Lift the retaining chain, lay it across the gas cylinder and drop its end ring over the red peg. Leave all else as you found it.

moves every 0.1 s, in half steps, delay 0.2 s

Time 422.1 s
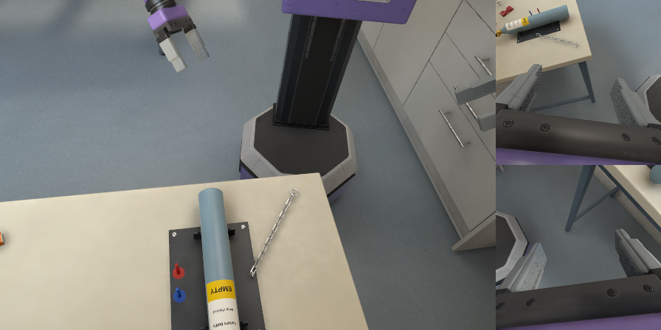C554 R479645426550568447458465416094e501542441 L606612363417555492513534593094e685558441

hold
B505500500
B518500500
B535500500
B547500500
B548500500
B540500500
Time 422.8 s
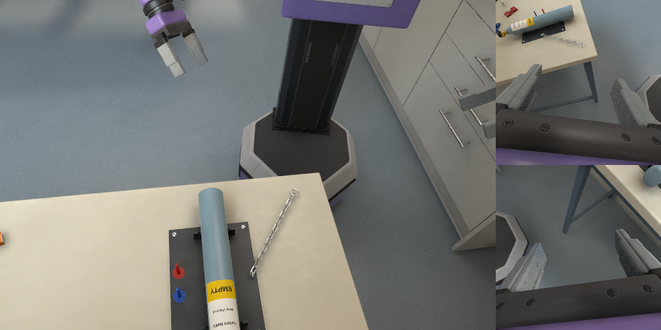C554 R478645418550568446458465416094e500542434 L606611355417555491513534593094e685558434

B524500500
hold
hold
hold
hold
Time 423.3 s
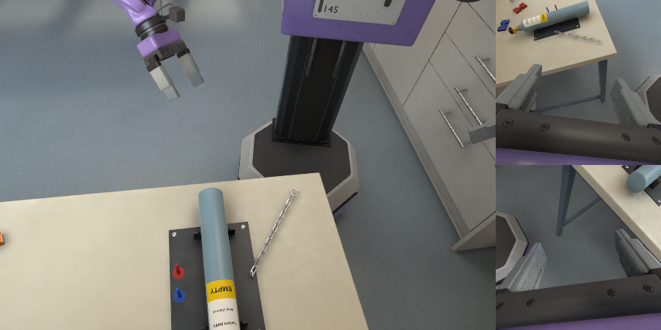C554 R477645403550568447458466416094e499542418 L604612340417555492513534593094e683558418

hold
hold
hold
hold
hold
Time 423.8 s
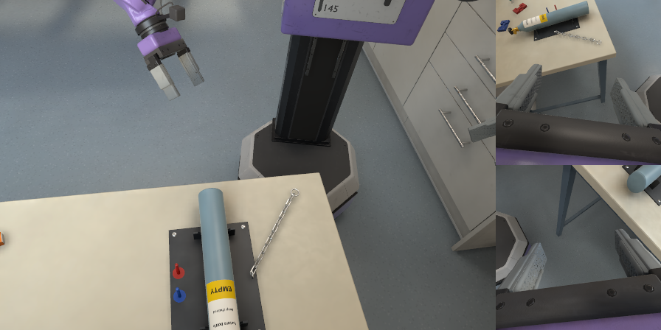C554 R477645403550568447458465416094e499542418 L604612340417555492513534593094e683558418

R501500496
R506494479496502500500
R512488455490504503500
R521482427483508505500
R527476403476510506500
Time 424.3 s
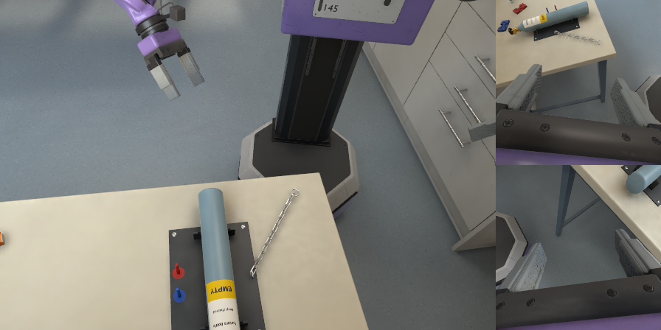C554 R477645402550568446458465417094e500542418 L604612340417555492513534593094e683558418

R535470381470514506500
R542466364464516506500
R547462355460518504500
R550462352458522504500e557500502
R555462356455524500500e533494510
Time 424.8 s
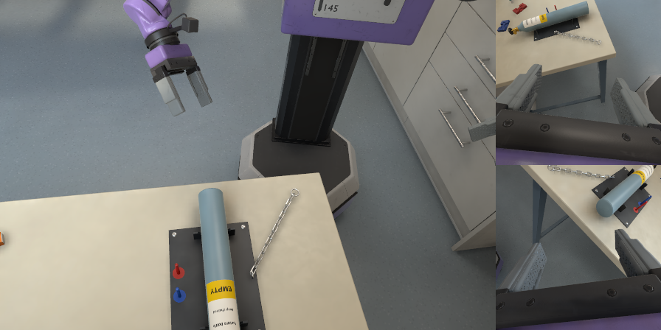C554 R483640382543559432454450427094e510542417 L604612340417555491513534593094e683558418

R559464364454526498500e503486516
R561468380454528492500e495494507
R562472395457532488495
R565480415462534482500
R567486433466534477489e502516482
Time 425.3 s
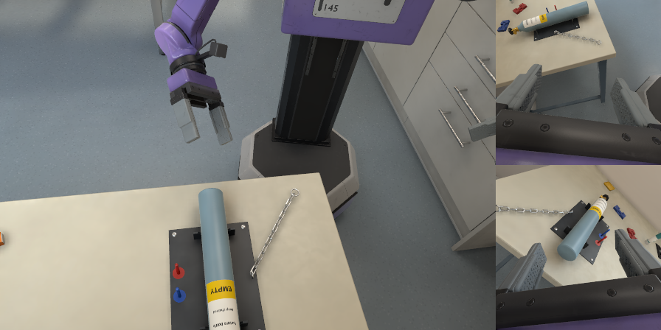C554 R493634358533539414445434449094e517541418 L605612340417555492513534593094e683558418

R567496457472536471500e495514483
R565504473481536465493e492512486
R562512489493536461500e495508492
R559518501502534460495
R555522507511532459500
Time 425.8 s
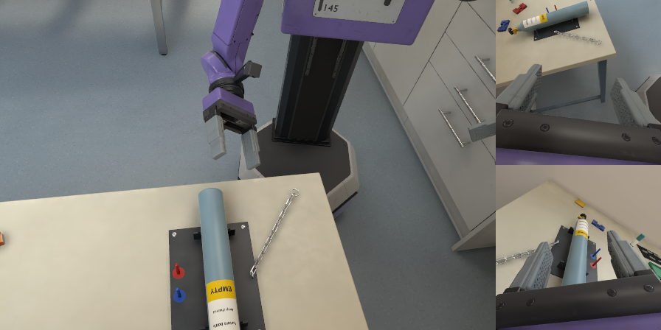C554 R506632344514514402424437480075e517544415 L604612340417555492513534593094e683558418

R553526513515530461494
R548528514521530461500
R546532515525528462496
R542532513528528464500
R540532513531526467496
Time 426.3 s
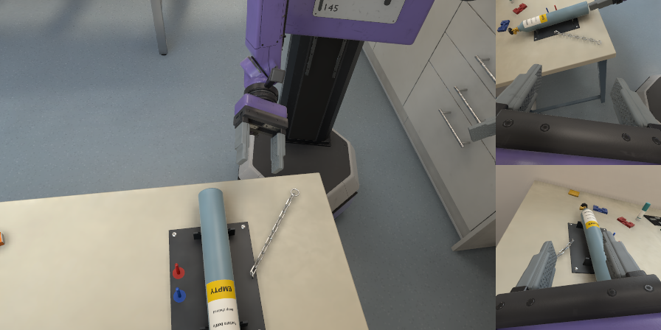C554 R516636346497520402408461495060e514543415 L605612340417555492513534593094e684558418

R539532510533526468500e460496509
R539534510535526468496
R537534509537526469500
R536536511538526471500
R534534511540526472500
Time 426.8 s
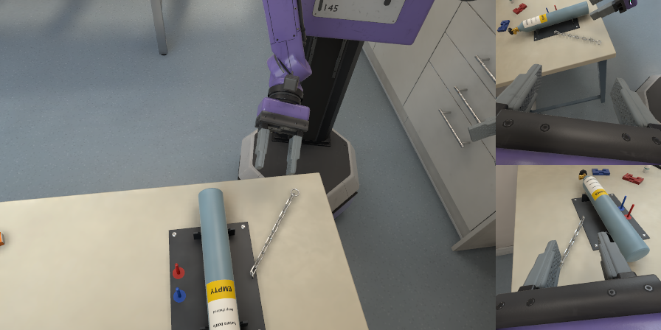C554 R524643348486541410402482506052e507542416 L605612340417555492513534593094e683558418

R534536511539526474500
R533534508541526475500
R533534508541526477500
R531532507542526477500
R531534507542526479500
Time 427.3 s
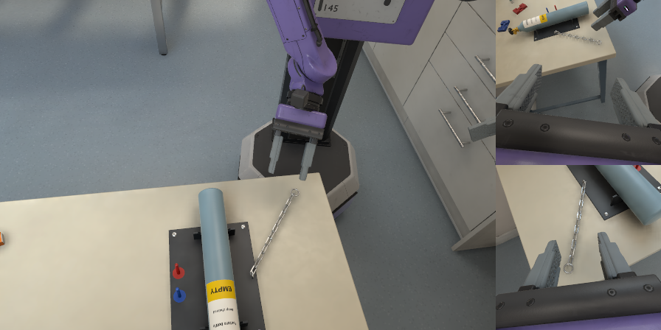C554 R530650350481565427402495521052e501544415 L605612340417555491513534593094e683558418

R530530507541524481500
R528528506538520484500
R521520506530518488500
R516516504525514490500e497518484
R509510503
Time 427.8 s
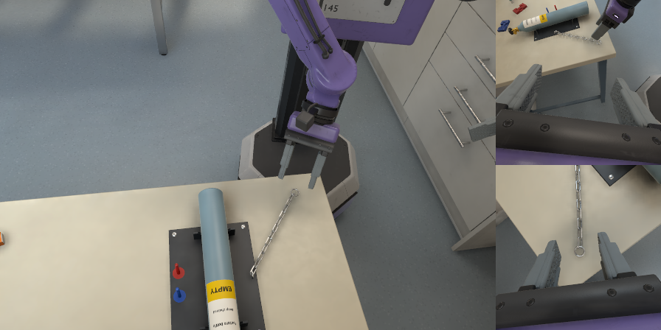C554 R536656351481584450407500536052e498549412 L605612340417555491513534593094e683558418

hold
hold
hold
R500500500
hold
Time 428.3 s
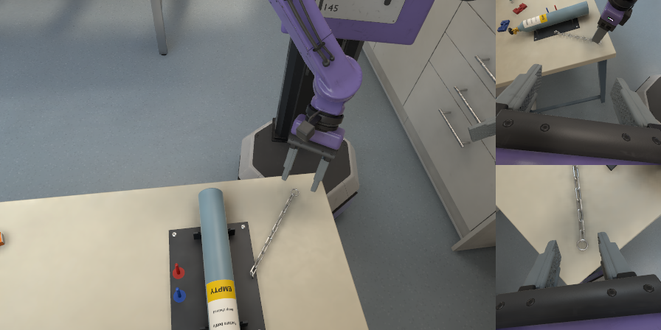C554 R538657351481589458409500540052e498551410 L605612340417555492513534593094e684558418

R500502500500500500476
R497510497500504500500
R492522493500506500500
R489534490500510500500
R489540490500512500500
R492540493500510500500
R495534496
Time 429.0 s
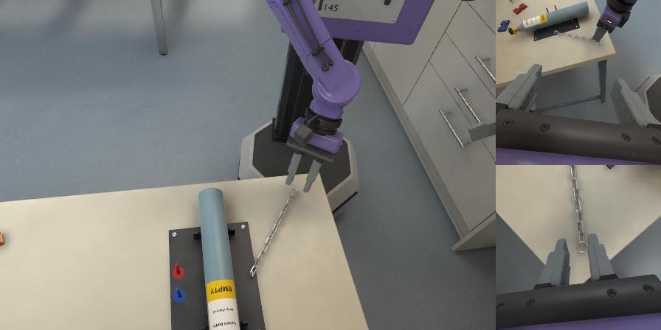C554 R537660350480589459410500543028e498553408 L605612340417555491513534593094e684558418

R498526499
R500520500
R500514500
hold
hold
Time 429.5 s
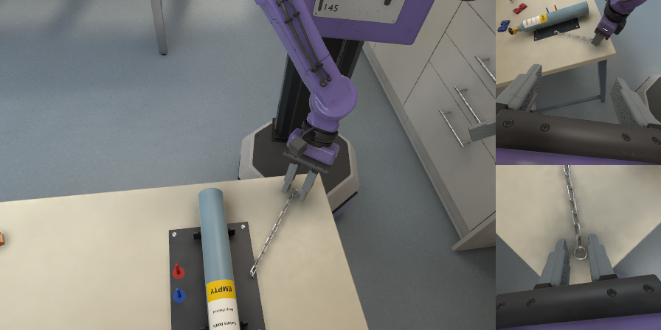C554 R536666349478589460412500547028e500557405 L605612340417555491513534593094e684558418

R500504500500500500472
hold
hold
hold
hold
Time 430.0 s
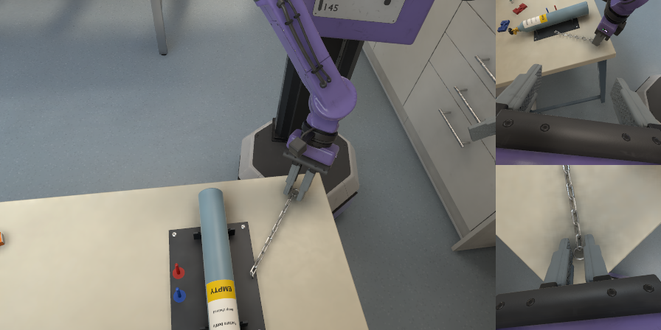C554 R536667349479589459412500547019e500557405 L605612340417555491513534593094e684558418

hold
R492488497
R483470494
R470442489500494500500
R459418485500486500500
R446396474498474499500
R437384462498466499500
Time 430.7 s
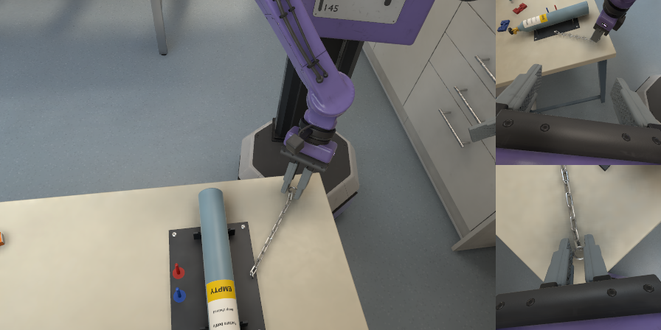C554 R534663349479589459411500546019e498555406 L605612340417555492513534593094e684558418

R431380451498460499500e413468574
R427382439497456501500
R423392425496456500500
R422402411496454500500
R420418398496456500500
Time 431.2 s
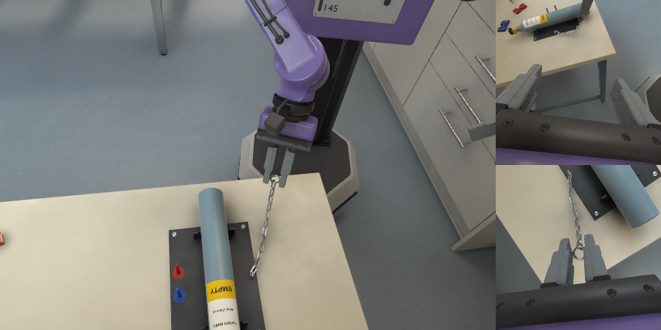C554 R521640340489588455403500524019e483548419 L604612340417555492513534593094e683558418

R420432387496454500500
R418444380496454500500
R417456378496454500500
R410470379496454500500
R401488387496456500500
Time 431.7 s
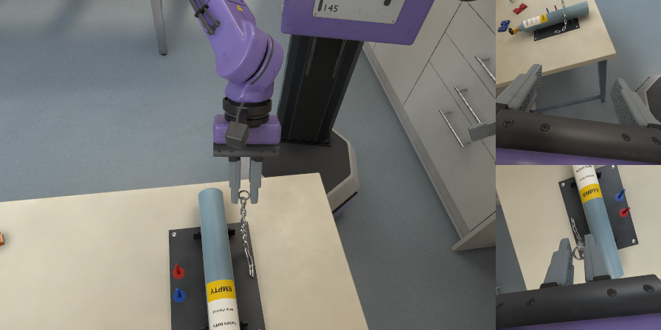C554 R507626320503588452400501494019e471555421 L605612340417555491513534593094e684558418

R394520412494456500500
R392554439494456500500
R411592465494462500500
R435618480496470500500
R462628492497480501500
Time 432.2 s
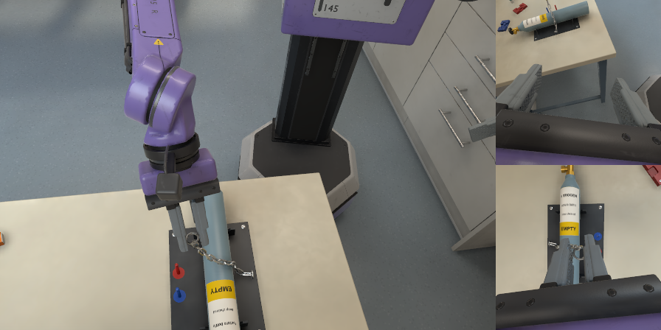C554 R488627302518587453406501466019e470570412 L605612340417555491513534593094e684558418

R481620499
R491598507
R493572512
R496544511
hold
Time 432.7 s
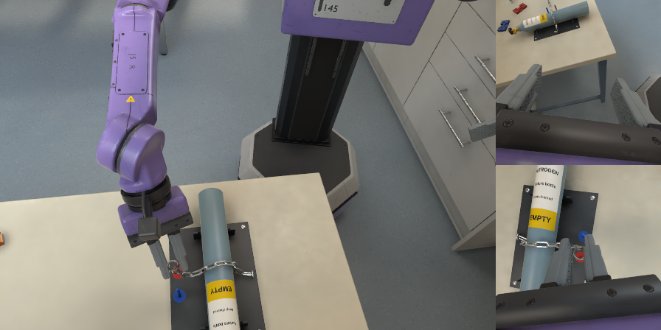C554 R481647301523586454411500455019e468584408 L605612340417555492513534593094e683558418

hold
hold
hold
R501500503
R502502505
R505506510
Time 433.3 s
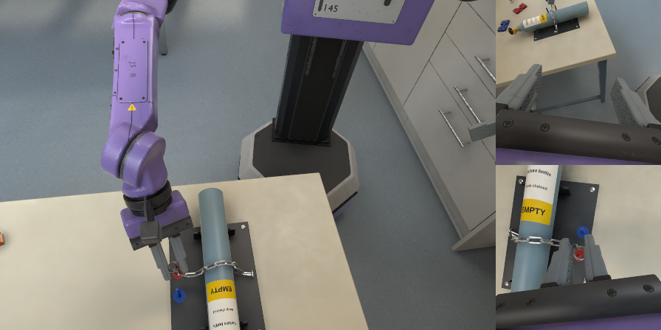C554 R481653302523586454411500455019e467586409 L605612340417555492513534593094e683558418

R506512513
R505516510
R504518508
R500522504
R501528503
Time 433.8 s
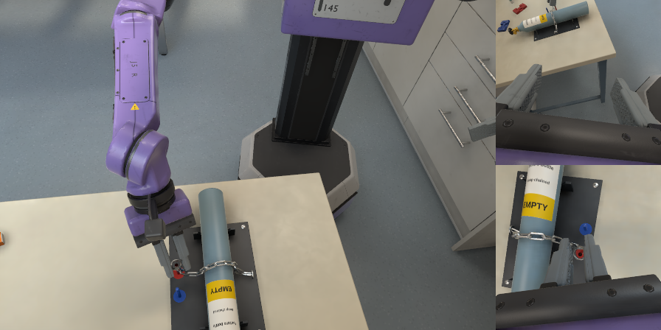C554 R481654304523586454411500455019e465586410 L605612340417555492513534593094e683558418

R499536502
R500538500
R500536500
R500526500
hold
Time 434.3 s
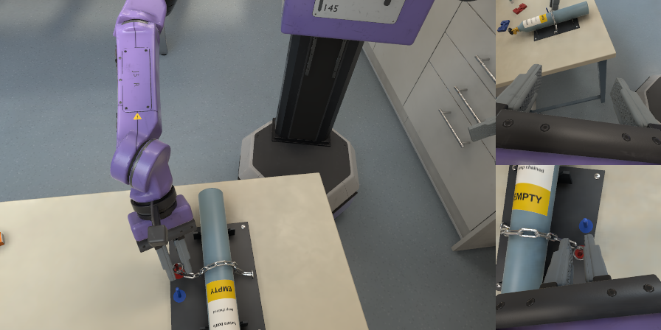C554 R482660304523586454411500455019e465588410 L605612340417555492513534593094e683558418

hold
hold
hold
R500500500500500500513
hold
hold
